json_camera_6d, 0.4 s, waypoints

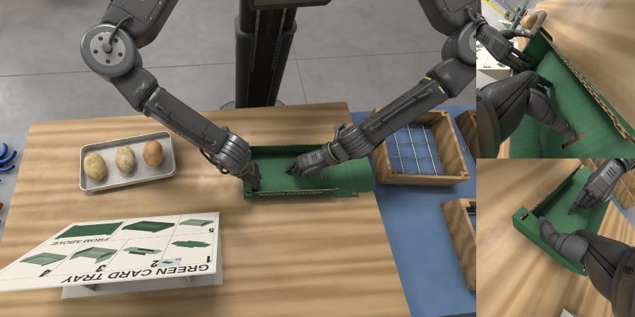R 2 50 735, -39 36 85, 92 13 37, 13, tips 75 61 62, 17 86 105, 4 87 106, -10 87 103, -24 87 86. L 205 36 780, 5 47 88, 100 -9 -1, 63, tips 13 11 103, 13 -93 102, 5 -36 63, -8 -34 56, -18 -33 50. Base. Camera 745, 2 -37 -93
{"right": {"position": [0.002, 0.050, 0.735], "rotation": [-0.022, -0.923, 0.384, 0.921, 0.131, 0.367], "gripper": 0.013, "thumb": [0.075, 0.061, 0.062], "index": [0.017, 0.086, 0.105], "middle": [0.004, 0.087, 0.106], "ring": [-0.010, 0.087, 0.103], "little": [-0.024, 0.087, 0.086]}, "left": {"position": [0.205, 0.036, 0.780], "rotation": [-0.071, -0.880, 0.470, 0.996, -0.085, -0.009], "gripper": 0.063, "thumb": [0.013, 0.011, 0.103], "index": [0.013, -0.093, 0.102], "middle": [0.005, -0.036, 0.063], "ring": [-0.008, -0.034, 0.056], "little": [-0.018, -0.033, 0.050]}, "base": [0.000, 0.000, 0.000]}

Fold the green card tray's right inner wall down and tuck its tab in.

{"right": {"position": [-0.005, 0.057, 0.741], "rotation": [-0.067, -0.876, 0.478, 0.918, 0.134, 0.374], "gripper": 0.009, "thumb": [0.075, 0.060, 0.060], "index": [0.017, 0.079, 0.107], "middle": [0.004, 0.084, 0.106], "ring": [-0.010, 0.091, 0.102], "little": [-0.024, 0.088, 0.086]}, "left": {"position": [0.211, 0.039, 0.787], "rotation": [-0.067, -0.882, 0.466, 0.995, -0.096, -0.040], "gripper": 0.048, "thumb": [0.013, 0.011, 0.103], "index": [0.016, -0.075, 0.107], "middle": [0.005, -0.036, 0.063], "ring": [-0.009, -0.034, 0.056], "little": [-0.018, -0.033, 0.050]}, "base": [0.000, 0.000, 0.000]}
